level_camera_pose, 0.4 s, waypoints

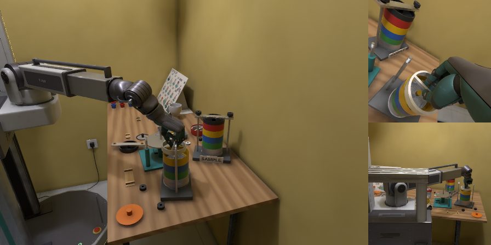R -38 402 710, -1 100 1, 100 0 6, 2, tips 16 40 121, 24 59 122, 6 55 122, -8 28 64, -17 31 57. Base. Camera 1376, 0 40 91, 100 0 0
R490600428499600501600500506002t500500500i500500500m500500500r500500500l500500500 B500500500

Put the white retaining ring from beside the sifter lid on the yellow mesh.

R492601427500600500600500503000t501513495i499495498m499493497r500500498l501500501
